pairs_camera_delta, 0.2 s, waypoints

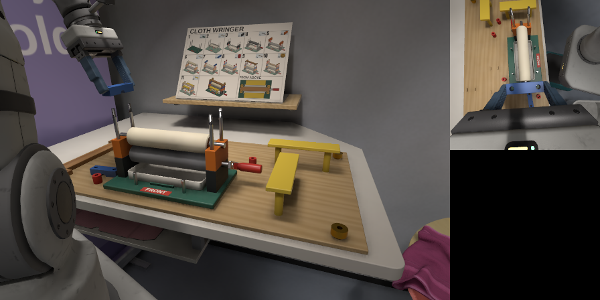R -240 -144 567, 42 89 18, -33 34 -88, 75. Camera 299, -2 -93 -36

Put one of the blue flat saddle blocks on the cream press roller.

position x=+0 y=+2 z=+1 rotation rx=+0.0 ry=+0.1 rz=+0.0 grip=-10
